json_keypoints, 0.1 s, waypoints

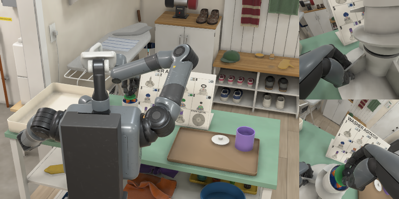R 570 -38 258, 0 0 -100, 87 -49 0, 21, tips 16 27 123, 25 65 125, 6 65 125, -14 43 56. L 597 38 39, -15 -44 -89, -94 34 0, 0, tips 17 -39 122, 24 -54 124, 6 -55 124, -13 -55 120. Base. Camera -1219 -272 1161, 88 7 -46, 8 -100 1
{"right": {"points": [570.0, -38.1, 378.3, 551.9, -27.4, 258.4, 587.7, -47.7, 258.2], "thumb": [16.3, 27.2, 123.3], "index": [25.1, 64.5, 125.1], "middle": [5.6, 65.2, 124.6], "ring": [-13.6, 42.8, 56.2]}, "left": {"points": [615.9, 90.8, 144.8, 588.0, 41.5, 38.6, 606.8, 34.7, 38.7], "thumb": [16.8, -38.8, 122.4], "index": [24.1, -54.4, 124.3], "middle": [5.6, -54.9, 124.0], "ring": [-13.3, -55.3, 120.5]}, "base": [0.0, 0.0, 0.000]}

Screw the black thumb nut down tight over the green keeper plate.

{"right": {"points": [572.0, -37.4, 378.6, 569.2, -25.0, 258.5, 573.0, -50.5, 258.6], "thumb": [18.3, 44.6, 118.3], "index": [24.1, 54.5, 121.8], "middle": [5.6, 56.8, 121.1], "ring": [-13.4, 42.7, 56.3]}, "left": {"points": [616.3, 91.3, 143.4, 587.5, 42.2, 37.2, 607.2, 35.1, 37.2], "thumb": [23.4, -78.2, 98.1], "index": [22.2, -29.1, 110.5], "middle": [5.6, -41.6, 117.2], "ring": [-13.3, -50.3, 118.5]}}
